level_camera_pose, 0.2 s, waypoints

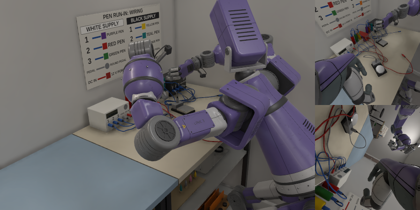R 20 438 1365, -96 18 22, -22 5 -97, 12, tips 17 28 107, 18 66 108, 6 44 74, -10 40 66. L 1 404 977, 43 90 -8, 34 -25 -91, 15, tips 17 -26 107, 17 -68 108, 6 -44 74, -10 -40 66. Base. Camera 1456, -2 40 92, 100 5 0
R505610591404518522478505403012t500500500i500500500m500500500r500500500 L500601494543590492534475409015t500500500i500500500m500500500r500500500 B500500500

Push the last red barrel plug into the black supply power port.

R505609591404518522478505403012 L501601494543590492534475409015 B479508498
